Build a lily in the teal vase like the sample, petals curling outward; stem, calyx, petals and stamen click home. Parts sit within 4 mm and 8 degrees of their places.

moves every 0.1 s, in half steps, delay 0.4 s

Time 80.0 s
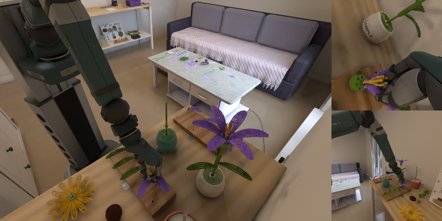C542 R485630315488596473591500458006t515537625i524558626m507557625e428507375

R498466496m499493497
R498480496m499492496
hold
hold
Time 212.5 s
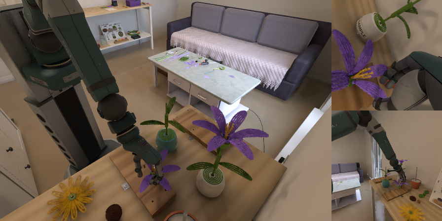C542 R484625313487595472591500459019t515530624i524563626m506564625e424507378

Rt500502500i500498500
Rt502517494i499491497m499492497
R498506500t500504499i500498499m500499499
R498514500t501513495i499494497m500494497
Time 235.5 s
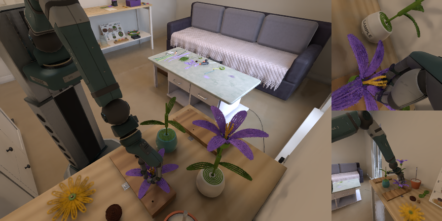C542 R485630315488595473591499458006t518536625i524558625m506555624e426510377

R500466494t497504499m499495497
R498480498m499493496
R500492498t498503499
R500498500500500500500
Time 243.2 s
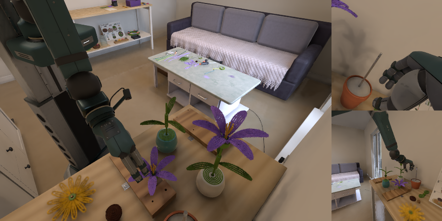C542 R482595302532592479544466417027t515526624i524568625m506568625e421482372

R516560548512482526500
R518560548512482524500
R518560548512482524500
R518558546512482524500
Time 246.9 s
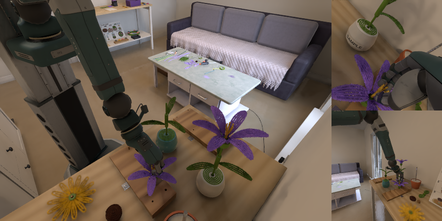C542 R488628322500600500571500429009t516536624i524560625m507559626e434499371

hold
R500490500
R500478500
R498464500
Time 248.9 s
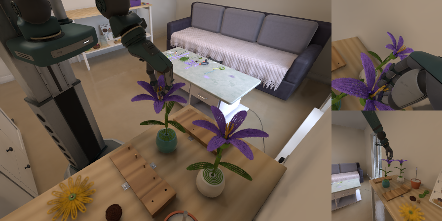C542 R498567357500600500585500447006t516537624i524558624m506557626e414458403

R502510502
hold
hold
hold
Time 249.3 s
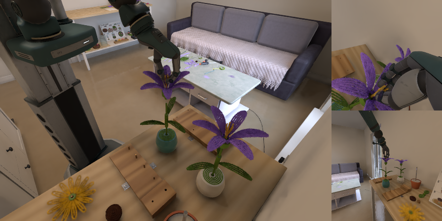C542 R500568361500600500587500450005t516537624i524558624m506557626e415458405

hold
hold
R500500502498498500500
R498504504496494500500
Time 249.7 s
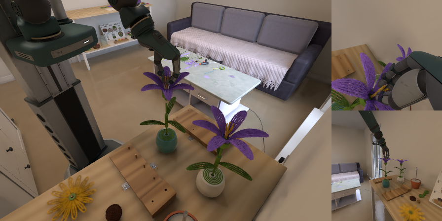C542 R500568361500600500587500450005t515537624i524558624m506557626e415458405

R498506504492490498500
R498508506490488498500
R498506506492490498500
R498504504494492500500
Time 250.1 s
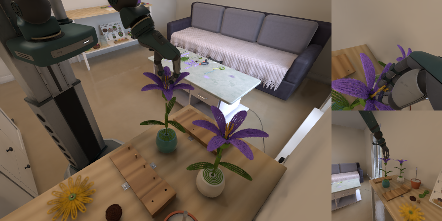C542 R500568361500600499588499452005t515537624i524558624m506557626e415458405

hold
hold
R500500500
hold
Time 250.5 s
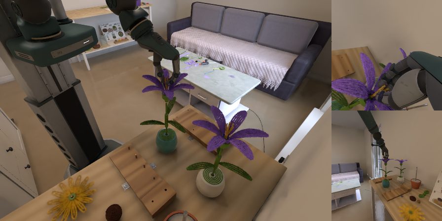C542 R499570362501600493591496458005t515537624i524558624m506557626e415458406

R500502500
R500506500
R500510500498500498500
R500512498
R498510500
R500506500
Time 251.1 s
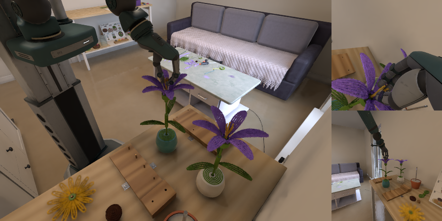C542 R499570362501600492591496459005t515537624i524558624m506557626e415458406

R500502500
hold
hold
R498506498500500502500
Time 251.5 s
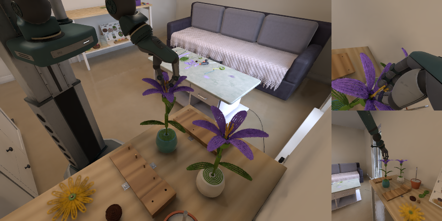C542 R499572362502600492591495459005t515537624i524558624m506557626e416459405

R498510496
R498508496500498502500
hold
hold
R500500500500500500500
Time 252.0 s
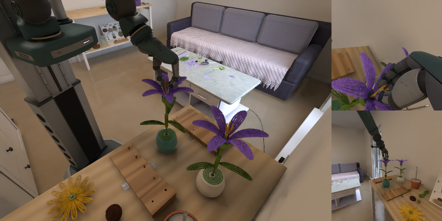C542 R499574362501600492591496459005t515537624i524558624m506557626e417459405

R500500500
Rt498506498i500498500m500495498
Rt499502499i500499500m500498499
Rt500499500i500501500m500501500
Rt500497500i500503500m500503500
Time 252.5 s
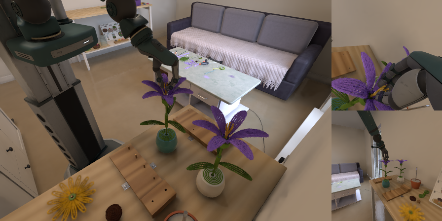C542 R499574361501600491591496459005t515537624i524558624m506557626e417459404

Rt500496500i500505500m500505500
Rt500492500i500510500m500509499
Ri500506500
Rt500496500i500502501m500504500
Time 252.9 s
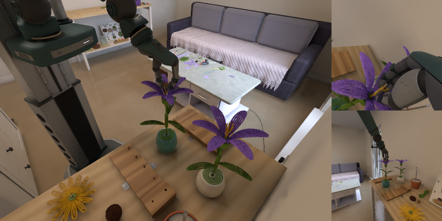C542 R499574362501600491591496459008t515535624i524559625m506558626e417459405

R500498500
R500490498502504500500m500499500
R500482498506508500500
R502474498508510500500
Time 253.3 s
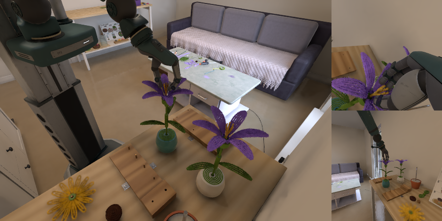C542 R499574361501600491591496459024t515528624i524567625m506567625e417459405

R502472498508510500500
R502474498508510502500
R502478498508508502500
R500486498
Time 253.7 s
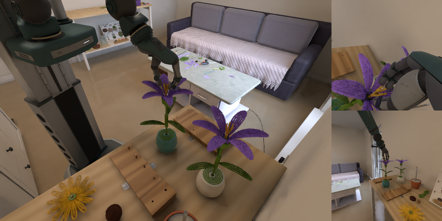C542 R499572361500600494590497456024t515527624i524566626m506566625e416458405

R500494498502502500500
hold
R500500500
hold
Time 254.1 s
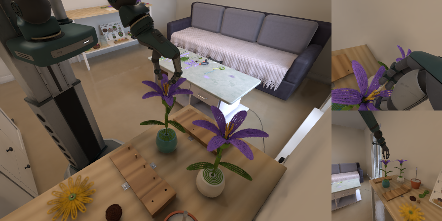C542 R500566361499600500587500451024t515527624i524566626m506566625e414457406

R500504500498496500500
R500508502494492500500
R498514504490488500500
R498518504486484500500
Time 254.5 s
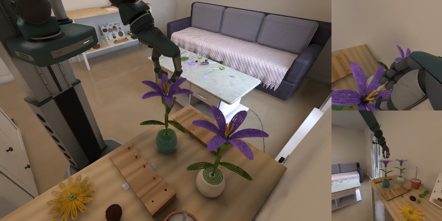C542 R499566361499600500587501450024t515527624i524566626m506566625e414457406

R498522504488484500500
R498522502490488500500
R498524502
R500524500
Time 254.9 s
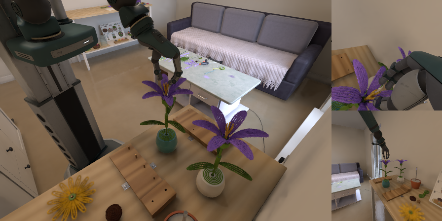C542 R499569361500600494590498457024t515527624i524566626m506566625e415458406

R500516500
hold
hold
hold
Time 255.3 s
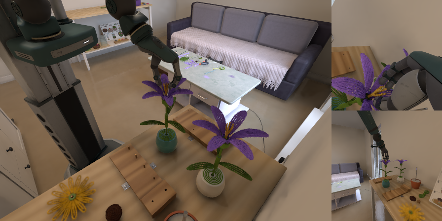C542 R499574362500599489593496462024t515527624i524566626m506566625e417459405

Rt500505500i500494500m500495500
hold
Ri500493499m500495500
Rt500504500i500493499m500495500
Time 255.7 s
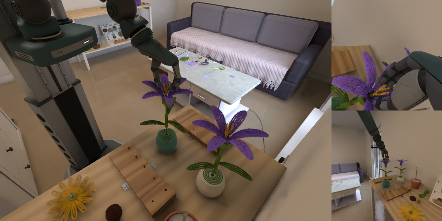C542 R499574362500599489593496462024t515527624i524566626m506566625e417459405

Rt500504500m500495500
Rt500499500i499500500m500495500
Rt500503499i499499500m500499499
Rt501508497i499497499m500498498
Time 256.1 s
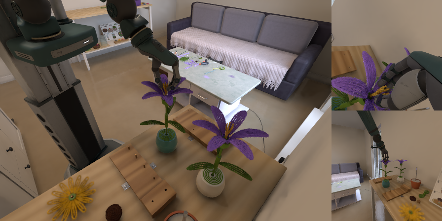C542 R499574362500599489593496462012t515532624i524558625m506560625e417459405

Rt501509498
hold
Ri499496499m500497499
Rt500507498
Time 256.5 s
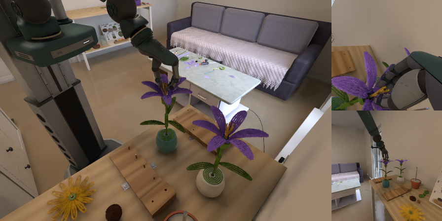C542 R499574362500599489593496462010t515533624i524557626m507559625e417459405

hold
Rt500508498i499495499m499496499
Ri499495498
R500500500498498500500m499495498
R500500500496496502500t500508498
R502500500496494502500m500496498
R502500500496494502500
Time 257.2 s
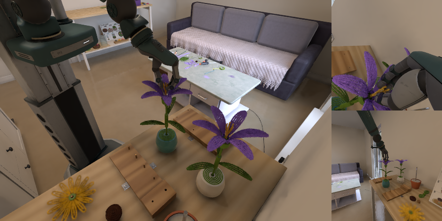C542 R499574362500599489593496462008t515534624i524557626m506558625e417459405

R502500500494492502500t500509497
R500500500494492502500
R500500502496494502500
R500498502496494502500i499495498
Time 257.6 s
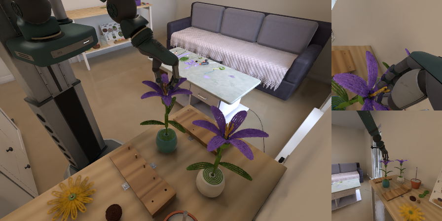C542 R499574361500599487594496465007t515535624i524556625m506558625e418460405

R502498500496494502500m500495498
hold
hold
hold
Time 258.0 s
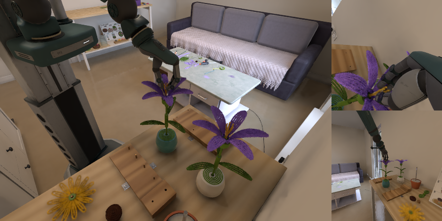C542 R499574362499599484595496470006t515536624i524556625m506558625e418459405

Rt500504499i500498500m500498499
Rt500499500i500501500m500501500
Rt500498500i500502500m500502500
Rt500496500i500504500m500504500
Rt500493500i500509500m500508500
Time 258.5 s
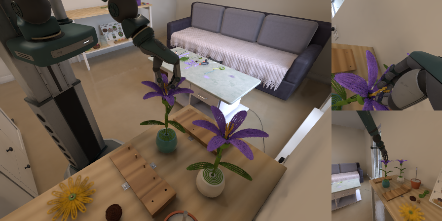C542 R500574362499598482596496472006t515535624i524556625m506557625e418460405

hold
Rt500497500m500504500
hold
hold
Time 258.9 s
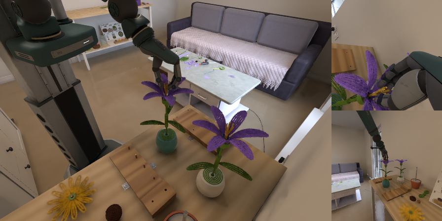C542 R500574362499598482596496472016t515531624i524561625m506562625e418460405

hold
R498494500
R498484500
R500476500502504498500
R500476498506508498500
R500482496510514498500
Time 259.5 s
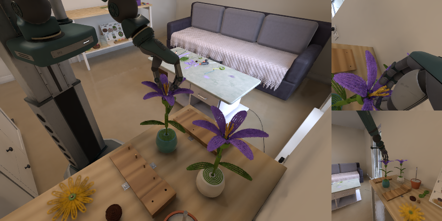C542 R499574362499598482596496472023t515528624i524566625m506566625e418459405

R500486496514518498500
R502486496516520498500
R500486496516520498500
R500488496514518498500
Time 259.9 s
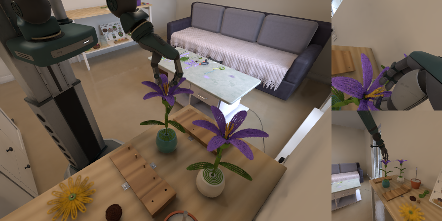C542 R499570361499599485595496469023t515528624i524566625m506566625e415458406

R500492498510514498500
R500494498506510498500
hold
hold
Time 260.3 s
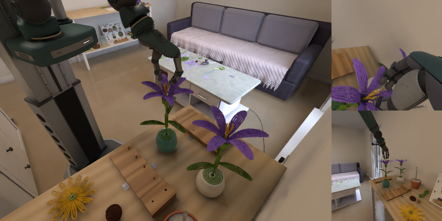C542 R500567361499600497589499454023t515528624i524566625m506566625e414457406

hold
Rt505501501i501505501m500501500
Rt528514497i502524501m500513504
Rt547533485i503549493m500535504
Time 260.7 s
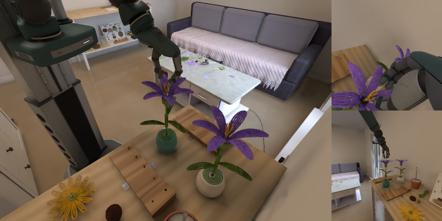C542 R500566361500600500587500450023t515528624i524566625m506566625e414457406

Rt545550468i502563478m499566491
Rt519557457i500548475m498566478
Rt495546464i500527479
Rt488527478
Ri500505494m499510491
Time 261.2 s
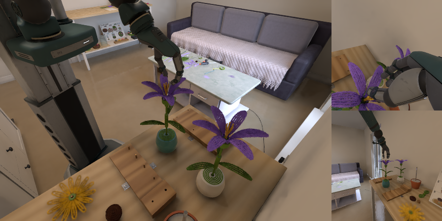C542 R500566361500600500587500450034t554548617i527603623m507592630e414457406

Rt494503499m500507493
R502504500498500498500
R504510500496500494500t498500501m500502497
R506518500494500488500t499501500m500503497
